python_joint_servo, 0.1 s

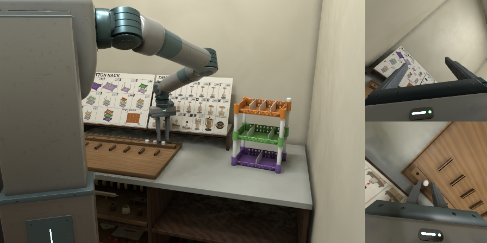R joints 59 55 -88 84 -106 65 22, 577 -443 57, 0 0 -100, -18 98 0, 34. L joints -8 21 -24 121 -20 9 94, 524 67 347, 75 -56 37, -57 -25 78, 128. Torso joints 831. Base. Camera -1023 -165 624, 93 -22 -28, -23 -97 0
right.servo_j([1.031, 0.966, -1.538, 1.462, -1.848, 1.134, 0.376])
right.gripper.move(0.034)
left.servo_j([-0.148, 0.360, -0.412, 2.120, -0.341, 0.156, 1.636])
left.gripper.move(0.128)
torso.move(0.831)
base.move(0.000, 0.000, 0.000)

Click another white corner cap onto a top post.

right.servo_j([1.010, 0.947, -1.540, 1.426, -1.854, 1.108, 0.364])
